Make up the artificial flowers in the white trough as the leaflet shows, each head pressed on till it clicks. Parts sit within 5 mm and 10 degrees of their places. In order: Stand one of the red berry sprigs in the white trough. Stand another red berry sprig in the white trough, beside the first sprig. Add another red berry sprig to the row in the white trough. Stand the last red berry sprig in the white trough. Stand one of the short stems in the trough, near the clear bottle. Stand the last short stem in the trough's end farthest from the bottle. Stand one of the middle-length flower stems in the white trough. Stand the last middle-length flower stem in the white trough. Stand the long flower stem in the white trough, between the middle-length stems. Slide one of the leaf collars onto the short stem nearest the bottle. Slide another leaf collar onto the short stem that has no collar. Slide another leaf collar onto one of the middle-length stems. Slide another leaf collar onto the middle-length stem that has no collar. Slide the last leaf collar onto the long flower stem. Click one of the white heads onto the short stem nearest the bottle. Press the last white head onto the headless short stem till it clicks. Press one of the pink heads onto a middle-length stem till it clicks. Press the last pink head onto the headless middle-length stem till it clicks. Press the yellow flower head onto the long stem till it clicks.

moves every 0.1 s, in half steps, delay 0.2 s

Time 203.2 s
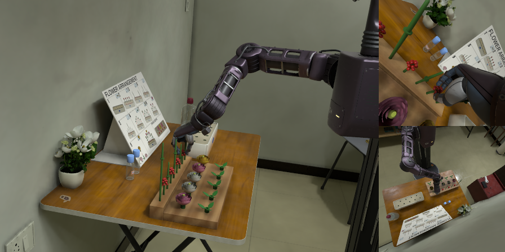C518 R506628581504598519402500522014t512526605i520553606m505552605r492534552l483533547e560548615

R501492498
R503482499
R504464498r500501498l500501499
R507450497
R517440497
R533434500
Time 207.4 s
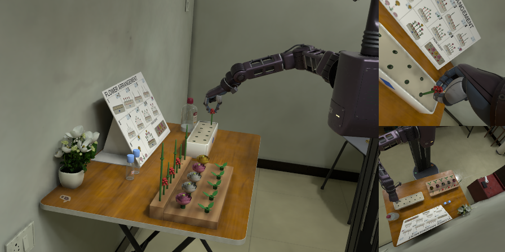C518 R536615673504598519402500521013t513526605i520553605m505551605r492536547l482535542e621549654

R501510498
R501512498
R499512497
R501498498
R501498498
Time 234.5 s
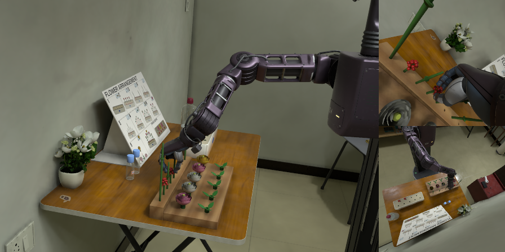C518 R497628542504598519402500522014t513526604i520554605m506552606r492533551l482533546e550552580

R503458499i500496499
R510444499l500501499
R523438498t500509497r500501499
R543430504e506442530
R561422513t500510497i499495499m499494498l500501499e512422536
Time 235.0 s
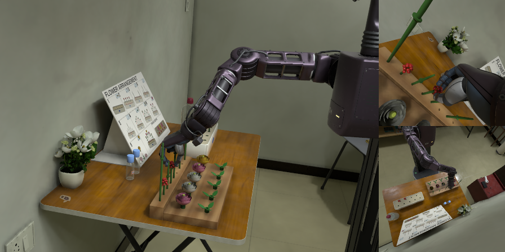C518 R498621542504598519402500522014t512526605i520553605m506552606r492534548l482534544e550547582

R573418531r499501499e523394539
R577422550e533388545
R572436573499500497500e544394557
R561450593499500497500e551416579
R549464608e554448593
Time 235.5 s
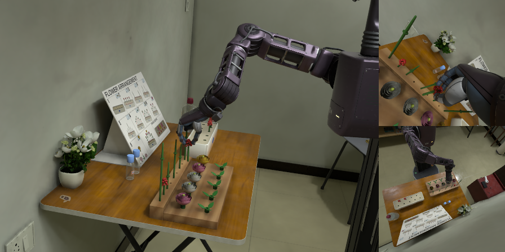C518 R511603548503598519402499521013t512526604i520553605m505551606r491536547l482535543e554527591

R538476618e558480612
R530484622e564502618
R525492623501500498500e570512615
R520496623e577526612
R517498624e585542611
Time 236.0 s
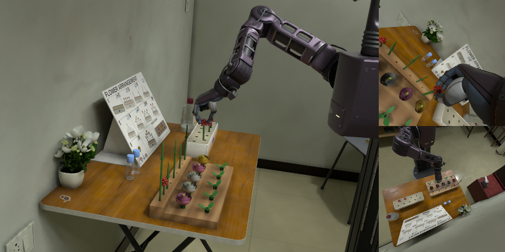C518 R522595573504598518402500521013t512526604i520553605m505551606r491536547l482535543e567516614

R515498624e594562609
R513498626e600576599
R513502626e603578584
R515508624500498500500e602578567
R514516621e593570548
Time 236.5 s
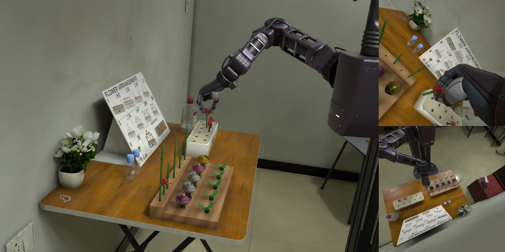C518 R526594604504598518402500521013t512526604i520553605m505551606r491536547l482535543e588528640

R514528621e582560535
R514542614e566552524
R512556603
R509564585
R506562557
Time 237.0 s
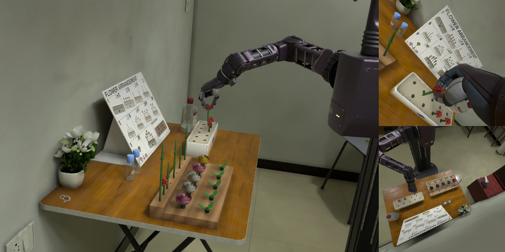C518 R529599633504598518402501520013t512526604i520553605m505551606r491536547l482535543e609543652

R504550531
R502530511
R501514503
hold
hold
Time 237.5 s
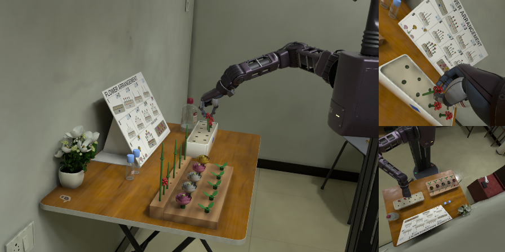C518 R530612647504598518402501520013t512526604i520553605m505551606r491536547l482535543e613547653

hold
hold
hold
R499498497
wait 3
R501500496
R501502496
R499506494
R499508494
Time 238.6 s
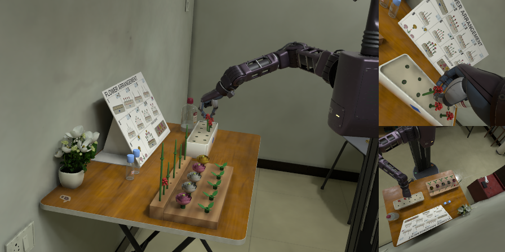C518 R530613646504598518402500520013t512526604i520553605m505551606r491536547l482535543e612547653

R500508493t499509498i499494498m501495498r500501500
R502508494
R501508496
R499508497
R499510497t502511497i499496499
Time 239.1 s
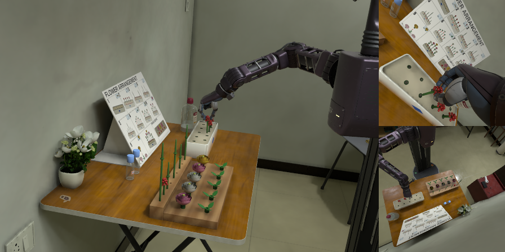C518 R530615645504598518402500520013t511526605i520552605m506551606r491536547l482535543e611548653

R501512498
R501512498
R501512498
R501512498
R501512498
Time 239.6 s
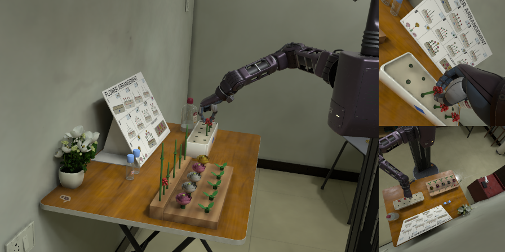C518 R530618645504598518402500520013t511526605i520552605m506551606r491536547l482535543e610548652

R501512498
R503510499
R503510499t503510497
R502510501
R500512500
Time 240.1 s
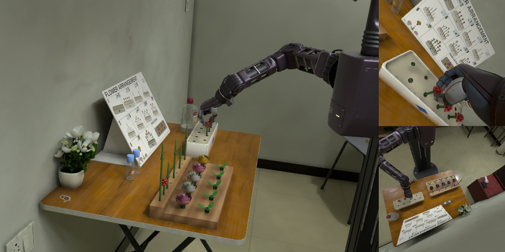C518 R530621645504598518402500520013t511526605i520552605m506551606r491536547l482535543e609549652

R501512498
R503510499
hold
R501500498
hold
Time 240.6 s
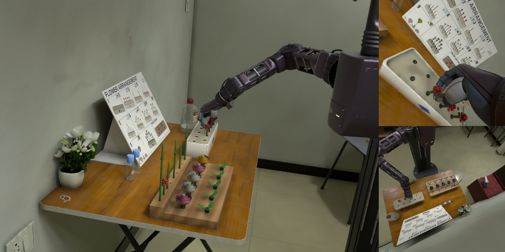C518 R530624646504598518402500520013t512526604i520553605m506551606r491536547l482535543e609549652

hold
Rt501508498i499496499m499497499
Rt500503500i500499500m500499500
Rt500499500i500501500m500501500
Rt500497500i500503500m501503500
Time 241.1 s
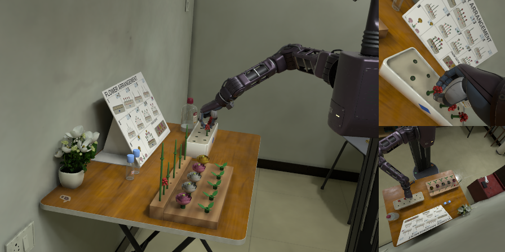C518 R530624646504598518402500520013t512526605i520553605m506551606r491536547l482535543e609549652

Rt500496500i500504500m500504500
hold
Rt500499500i500501500m500503500r500499502l500499502
Rl500499503
Rr500498505l501498505
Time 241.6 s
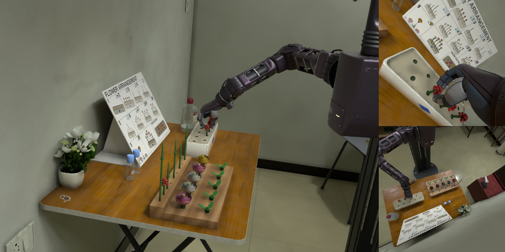C518 R530624646504598518402500520021t512522605i520557605m506555606r491536547l482535543e609549652

Rr500499503l500499503
hold
Rm499500500r500500502l500500501
Rl501500501
hold
R501496498t501497500i500503500m500503500r500500502l500500501
R501490498l500500501
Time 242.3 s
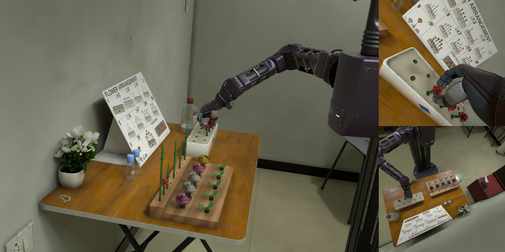C518 R530624646504598518402500520022t512522605i520557605m505557606r491534553l482533548e609549652

R499474497i500503500l500500501
R499452494r500500501
R499434480t500499500l500500501
R497422460r500499501
R495424435
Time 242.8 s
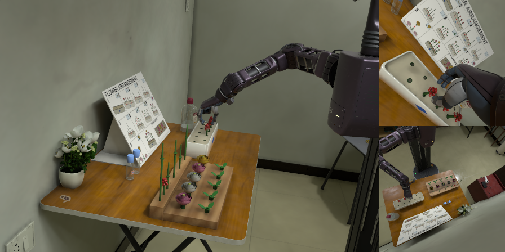C518 R530618645504598518402500520028t513519605i520560605m505560606r491534555l482533549e610549652

R491430411
R486448393
R486464383
R484480378501502498500
R485492376
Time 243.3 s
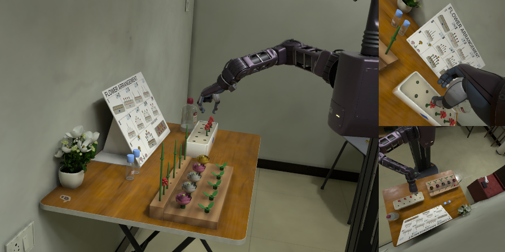C518 R528602627504598518402500520028t513519605i520560605m505560606r491533556l482533550e607545651

R485502376e403476451
R485510373e395464434
R485512376e397446421
R485514376e397444402
R484514378e404442387
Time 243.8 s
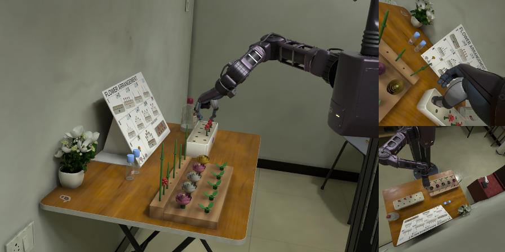C518 R525602597505598519402501521028t513519605i520560605m505560606r491533556l482533550e585540641

R486516379500502500500e414456379
R484518378e424464371
R483518379e436486372
R480518377e448486368
R480520377e457504372
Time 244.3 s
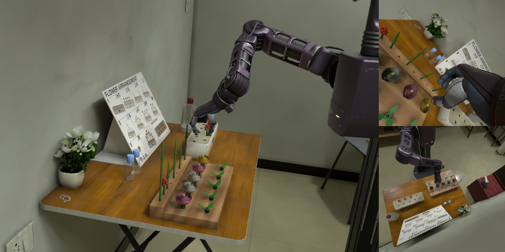C518 R521606568505598519402500522028t513519605i520560605m505560606r491533556l482533550e562528614

R479522379501500503500e466520380
R478524380e474536390
R473528384e482544393
R467528385e487558399
R466528402e492576428
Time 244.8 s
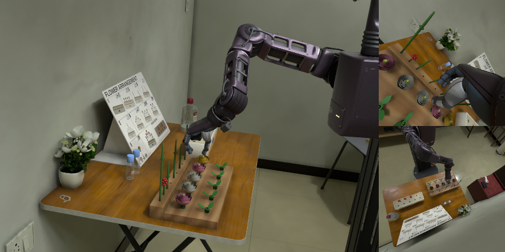C518 R515611539504598519403500522028t513519605i520560605m505560606r491533556l482533550e552530584

R468526422e496582445
R473522449e499568468
R484514473
R492506490
hold
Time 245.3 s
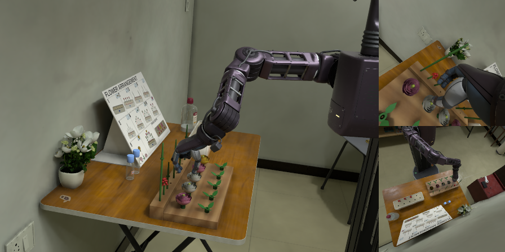C518 R508618520505598519403500522028t513519605i520560605m505560606r491533556l482533550e551546566

R500500500e499510504
R502500501500500500500
hold
hold
hold
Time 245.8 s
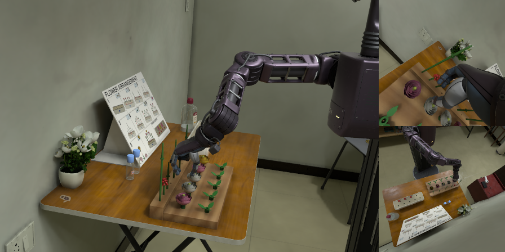C518 R507618519504598519402500522028t513519605i520560605m505560606r491533556l482533550e551549565

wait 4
R488500504e499514504
R471502507e502522508
R448510514e504542505
R435522515e507552490
R441538514e512562486
R458544509499498502500e511556483
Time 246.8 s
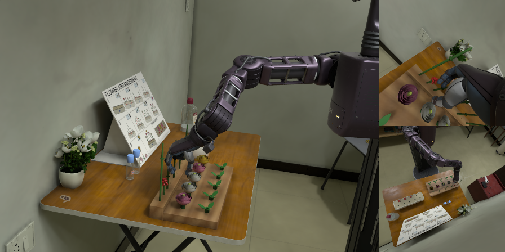C518 R502618521504598519402500522028t513519605i520560605m505560606r491533556l482533550e551553566

R481538504e509544489
R496526499e505528492
R499514497e505516496
hold
hold
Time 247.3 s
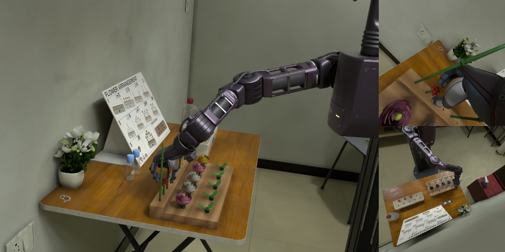C518 R493627523505598519402500522028t513519605i520560605m505560606r491533556l482533550e553565563

hold
Rt500506500i500495500m500494500
hold
Rt500506500i500495500m500494500
Rt500505500i500494500m500494500
Rt500505500i500495500m500494500
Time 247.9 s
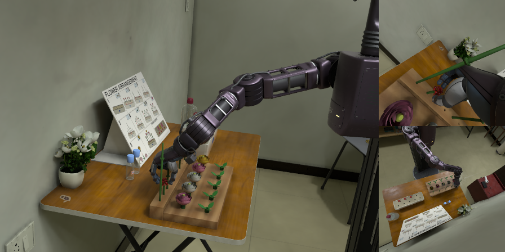C518 R493628523504598519402500521021t513522605i520557605m505556606r491533556l482533550e553565563

Rt500500499i500494500m500498499
Rt500505498i499498499m500498498
Rt501511497i499497499m500496498r500500498l501500499
Rt501515496i499497498m500495498l501500498
R503498499t501511497m500496498r500500497
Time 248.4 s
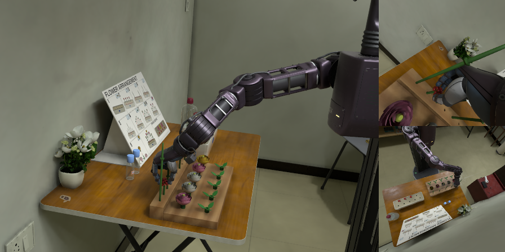C518 R493628523504598519402500521016t513523605i520552606m505551606r491533556l482533550e553565563

Ri499495498m500495498l501500498
Rr500500498l501500498
Rr500500498
hold
R503496499r500500498l500500498
R503490499
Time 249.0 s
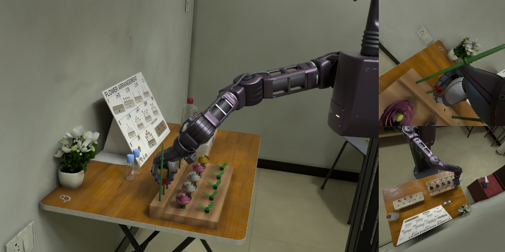C518 R493628523504598519402500521014t513526604i520553605m506551605r492533552l483533546e553565563

R503474499
R503450499r500501498l500500498
R509426501
R521406504e485420531
R539404513e485388538
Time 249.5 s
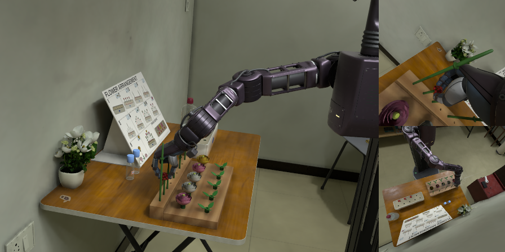C518 R493622523504598519402500521014t513526604i520553605m506551605r492534549l482533544e552563564

R560408525t501511497i499494498r500501499l500501500
R576424540e504376555
R584440555e515382558
R582452572r500501499l500501499e527382558
R573462586e534394561
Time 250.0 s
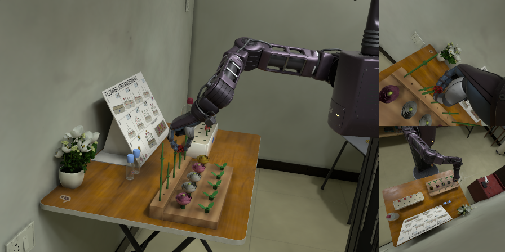C518 R505601528503598518402499521014t513526604i520553605m506551605r492535548l482534543e550539575

R559474596e539408564
R545482606e542428575
R534486616e542454589
R524490616
R517494616
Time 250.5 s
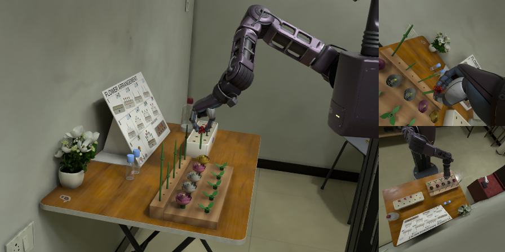C518 R519594551503598518402499521014t513526604i520553605m506551605r492536547l482535542e558515591

R512496617
R508496615501500498500
R507498617e563526608
R511500615e569544610
R513504616e578564611
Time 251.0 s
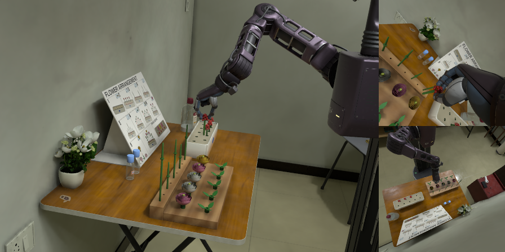C518 R522593579504598518402500521014t513526604i520553605m506551605r492536547l482535542e570514616

R513510616e584576602
R514518614e586578587
R515526612e588580574
R513534611e587580561
R512544606e576574545
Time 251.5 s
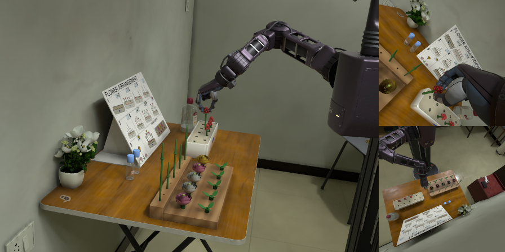C518 R525595607504598518402500521014t513526604i520553605m506551605r492536547l482535542e588528641

R511556596
R510560573
R506558549
R504546527
R502528511e503516502
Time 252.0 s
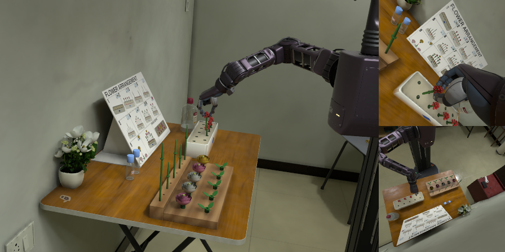C518 R527607630505598518402501521014t513526604i520553605m506551605r492536547l482535542e604543650

R501512503e503514502
hold
hold
R501498498500498500500
hold
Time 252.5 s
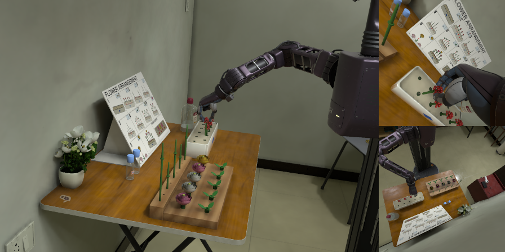C518 R528613633504598519402500521014t513526604i520553605m506551605r492536547l482535542e605547651

hold
R499500497
R501502496
R501504496
R501506496
R499508497
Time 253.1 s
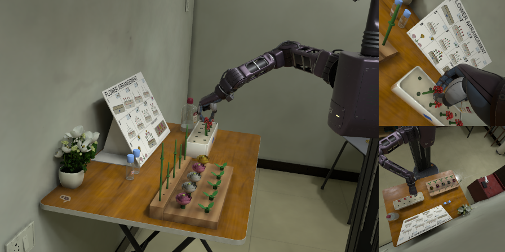C518 R528613633504598519402500520014t513526604i520553605m506551605r492536547l482535542e605547651

R499510497
R499510497
R501510496
R501510496
R501510498
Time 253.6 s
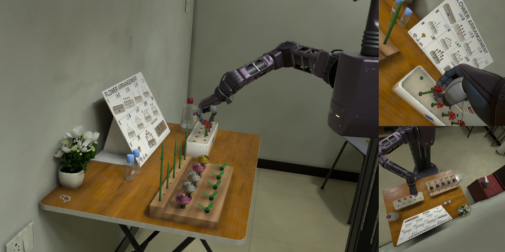C518 R527615632504598519402500520014t513526604i520553605m506551605r492536547l482535542e604547651

R500510500
R501512498
R501512498
R501512498
R501512498
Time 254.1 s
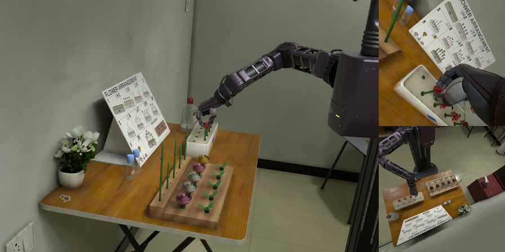C518 R527618632504598519402500520014t513526604i520553605m506551605r492536547l482535542e603548650

R499512497
R499512497
R501512498
R501512498
R501512498
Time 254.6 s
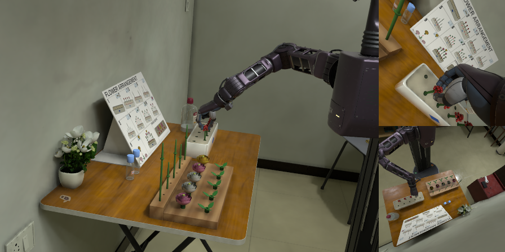C518 R527621632504598519402500520014t513526604i520553605m506551605r492536547l482535542e602549650

R501510498
R501506498
hold
hold
hold
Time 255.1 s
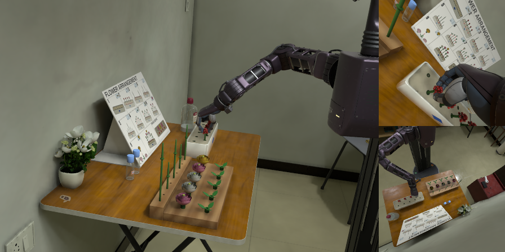C518 R527624632504598519402500520014t513526604i520553605m506551605r492536547l482535542e601550650

hold
Rt500508498i500496499m499496499
Rt500503500i500499500m500499500
Rt500499500i500501500m500501500
Rt500497500i500503500m501503500
Ri500503500m500503500
Rt500498500
Rm500503500r500500501l500499502
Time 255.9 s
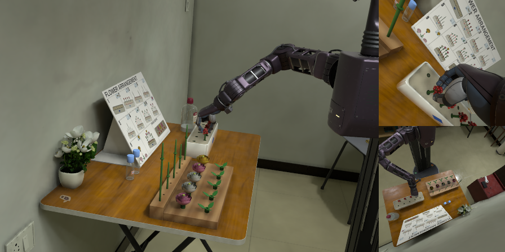C518 R527624632504598519402500520017t513524605i520554605m506553606r492536547l482535542e601550650

Rr500499503
Rr500497504l500498505
Rr500499505l501498504
Rl500500502
Rr500500502l500500501
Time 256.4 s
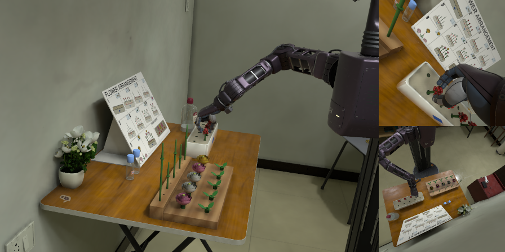C518 R527624632504598519402500520022t513522605i520556605m506557606r492534550l482534545e601550650

Rr500500502l500500501
Rr500500503l501500503
hold
hold
R501490498l500500501
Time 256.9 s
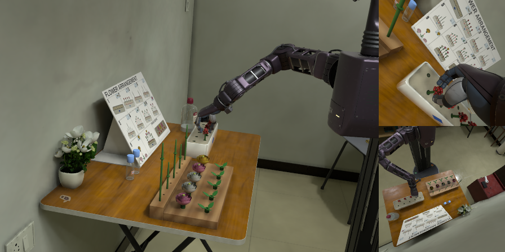C518 R527624632504598519402500520022t513522605i520556605m506557606r492534554l482533548e601550650

R501476498
R501466498
R501466498
R501476498
hold
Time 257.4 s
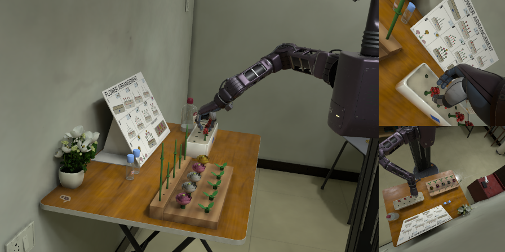C518 R527620632504598519402500520022t513522605i520556605m506557606r492534556l482533550e602549650

hold
hold
Ri500501500m500500499
Rt500494501i499508502m499496497
Rt500483502i497519502m498484484
Rt500473500i495527500m499481470
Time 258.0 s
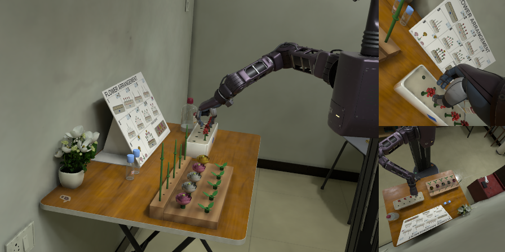C518 R528618632504598519402500520022t513522605i520557605m506557605r492534556l482533550e603548650

Rt500473498i495525497m501486466
Ri495515496m501495473
Rm500499486
Rm500499493
hold
